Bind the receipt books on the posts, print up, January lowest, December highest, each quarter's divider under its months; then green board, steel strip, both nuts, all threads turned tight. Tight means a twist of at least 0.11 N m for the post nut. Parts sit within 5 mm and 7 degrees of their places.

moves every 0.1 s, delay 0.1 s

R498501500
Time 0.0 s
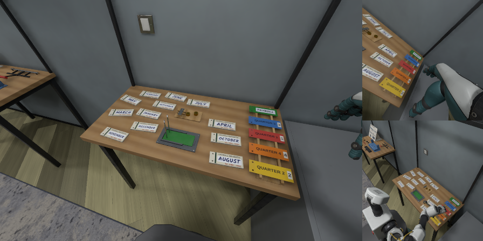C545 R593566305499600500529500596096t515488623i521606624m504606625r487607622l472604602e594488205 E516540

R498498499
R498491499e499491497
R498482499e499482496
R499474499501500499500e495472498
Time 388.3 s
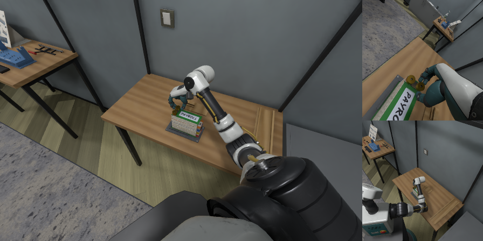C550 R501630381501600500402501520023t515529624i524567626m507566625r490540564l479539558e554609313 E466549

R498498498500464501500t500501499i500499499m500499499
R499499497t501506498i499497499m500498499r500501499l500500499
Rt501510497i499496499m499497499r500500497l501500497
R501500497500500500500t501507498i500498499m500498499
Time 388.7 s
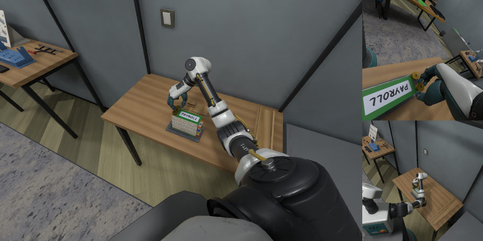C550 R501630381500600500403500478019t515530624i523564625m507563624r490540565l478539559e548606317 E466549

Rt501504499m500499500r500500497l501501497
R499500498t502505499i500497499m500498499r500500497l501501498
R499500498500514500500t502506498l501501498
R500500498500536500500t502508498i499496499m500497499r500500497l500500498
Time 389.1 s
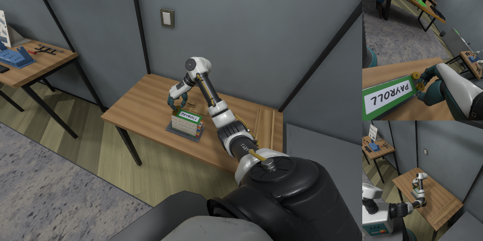C550 R500630381500600500402500479018t514530624i524564625m506563624r490540561l479540555e549607316 E466549

R501500498500553500500t502509498l500500498
R501500497501558500500t502510498i499496499m500497499r500501497l500500498
R500500497501557500500i499495499m500496499l500501498
R499500498501557500500t502508498r500501498
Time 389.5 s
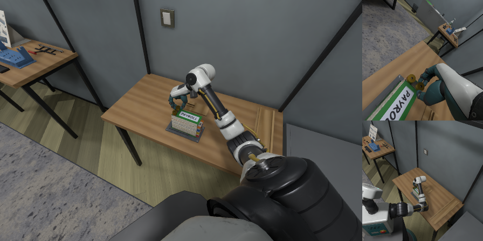C550 R501630381500600500412500547017t515532624i524565625m506563624r490540558l479540553e557615305 E466549

R498500498501556499500r500501499l500501499
R499500498501555499500
R499500498500547499500t501505499i500497499m500498499
R499500498500530499500t500501500i500499500m500499500
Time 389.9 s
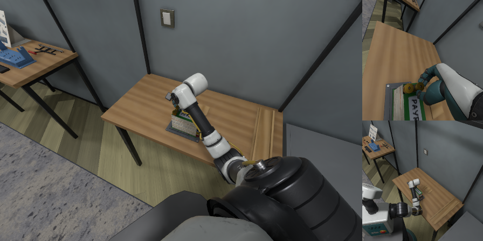C550 R501630381499600500468500595017t515531624i524564625m506563625r490541557l478541552e537624296 E466549

R499500498500506499500t500499500i500502500m500502500r500499500
R500500499500477499500t500497500i500504500m500504500
R500501499500456499500i500504500
R500500499500446500500i500501500
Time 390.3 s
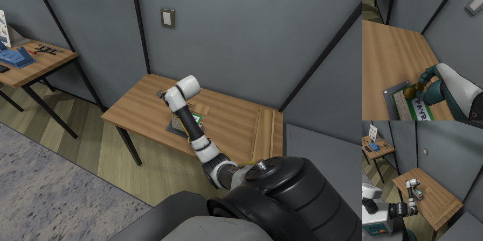C550 R501630381501600500464501593023t515529624i524567625m506565625r490540557l478541552e544623298 E466549

R499500499500445500500t500498500m500502500r500500502l501498502
R498500499499443500500t500498500i500500501r500501505l501497503
R498500499499441501500t500504500i500497500m500496500r500500509l501498508
R498499499499439501500i500495500m500496501
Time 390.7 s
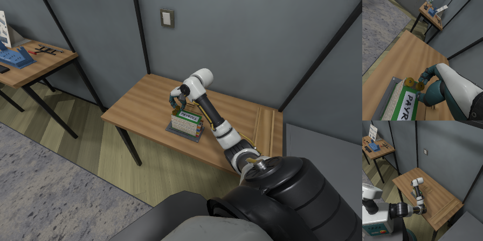C550 R501631381502600500410502543026t514527624i524568626m507568625r490541560l479539554e556612309 E466549

R499499499500442502500
R498498498500460502500t501501500i500499500m500501500l500501501
R499499497500485501500t501506498i499498499m500499499r500500498l500501499
R501499497500517500500t501510497i499496499m500497498r500500497l500500497
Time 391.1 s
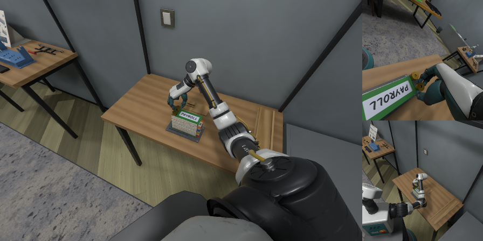C550 R500630381500600500402500479021t515529625i524565626m506565625r490540566l479539560e549606317 E466549

R502500497500542499500t501507498i499497499m500498499l501500497
R501500497500555500500t502504499r500500497
R500500498501559500500t502504499r500500497l501500498
R499500498501559500500t503505499i500495499m500498499l500500498
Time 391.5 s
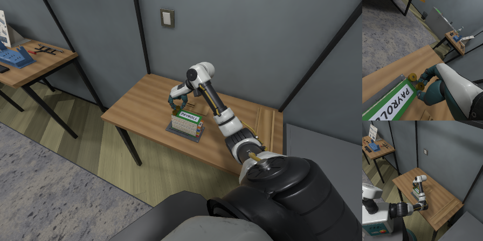C550 R501630381500600500406501533019t514531624i523565625m507564625r491540563l479539556e557613307 E466549

R499500498501557500500t502507498i499494498m499497498r500500497l500500498
R499500498501556500500t502508498m499496499l500500498
R499500498501555500500m500497499
R499500498501543499500t501503499i500498499m500499500
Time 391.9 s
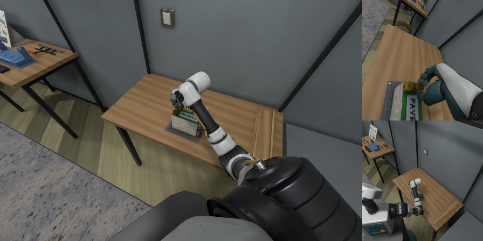C550 R501630381500600500456500590017t515531624i523564625m506563624r491540560l479539554e541624297 E466549

R499500498500524499500t500499500i501500500m501501500r500500501l500500501
R499500499500497499500t500498500i500503500m500504500
R499500499500470499500t500497500i500504500m500504500
R500500499500452500500
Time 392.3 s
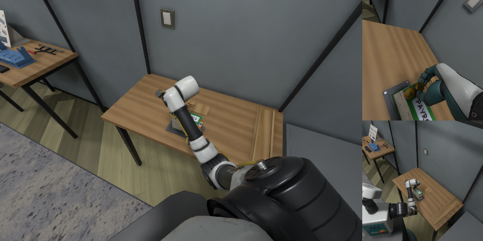C550 R501630381500600500475500597022t514529624i524566625m506565624r491540560l479539554e539624296 E466549

R500500499500446500500m500501500
R499499499500445501500t501498500r500500502l500500502
R498499499500443501500m500501501r499501503
R498499499499441501500t501503500i500497500m500497501r499500505l500500505
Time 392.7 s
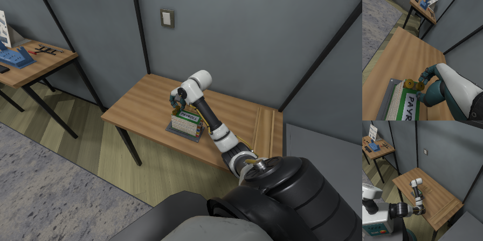C550 R501630381501600500416501555026t514527624i524569625m506567624r491540561l479539555e556614307 E466549

R499499499499440501500t500503501
R498499499499446501500i500497500m500496500
R498499498500467501500t500502500i500497500m500497500
R499499497500494501500t500502500i500496500m500501500
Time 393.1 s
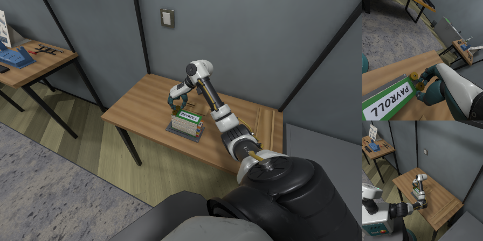C550 R500630382501600500402501482021t515529625i524566625m506564625r490540566l478539560e548606317 E466549

R502500497501525500500t500504499i499500500m500499500
R502500497501547499500t501509498i499499500m500498499r500501498l501500498
R501500497501557500500t502511497i499497499m500495498r500500497
R499500498501558500500i499495498l501500497
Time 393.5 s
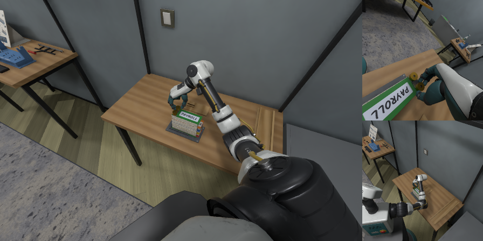C550 R501630381501600500402501521019t514532624i524566625m506564625r490540565l479539559e557612309 E466549

R499501498500557500500i499494498m500494498r500500497l501500497
R499500498500557500500r500500497
R499500498501555500500l500500498
R499500498501552499500t500507498i499496499m500496499r500500498l500500498
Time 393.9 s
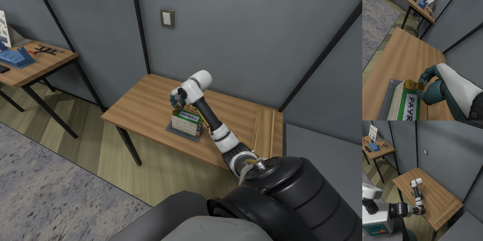C550 R501630381500600499445500584017t515532624i524565625m506563625r490540561l479539556e545622298 E466549

R499500498501537499500t500503500i500498500m500499500r500501500l501500500
Rt501499500i500501500m500502500r500500501l500500501
R499501499500487499500t502497500i500504500m500504500
R499501499499463499500t502497500i500504500m500504500l500500501
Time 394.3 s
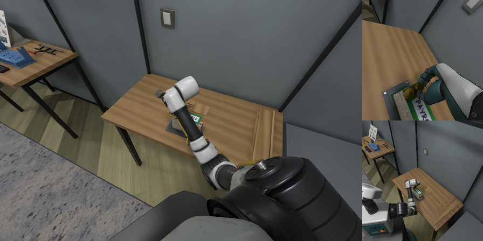C550 R501630381500600500483500599019t513530624i524565625m506563625r490540561l479539555e536625295 E466549

R500500499499449499500i500502500m500503500
R500500499500445500500i500499500
R499500499499443501500t500498500i500499500m500502500r500500502l500500502
R499500499499441501500t500497500
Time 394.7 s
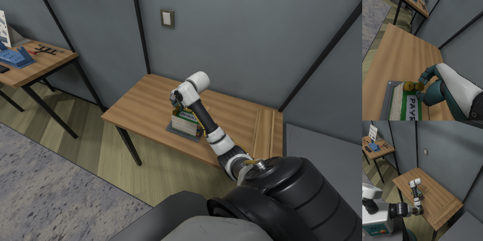C550 R501631381501600500425501566024t515528624i524568625m506567625r490540562l479539556e555616305 E466549

R498499499499440501500t500503500i500497500m500496500r500500504l500500503
R499499499500439501500
R498498498499452502500i500496500
R499498497499474502500t500501500i500501500m500501500
